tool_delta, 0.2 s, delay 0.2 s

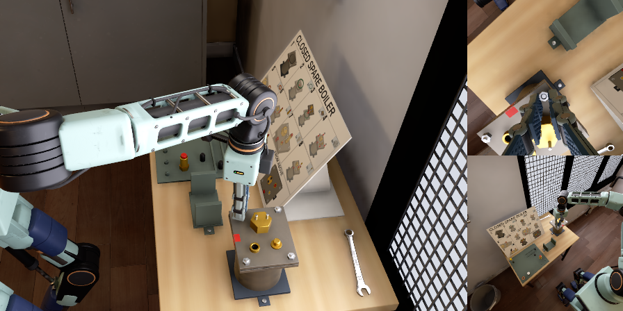R 52 794 653, 0 100 0, 25 0 97, 12. Base. Camera 1735, 3 70 71, 100 -5 0

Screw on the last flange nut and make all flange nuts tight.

R501497500500500555488 B500500500
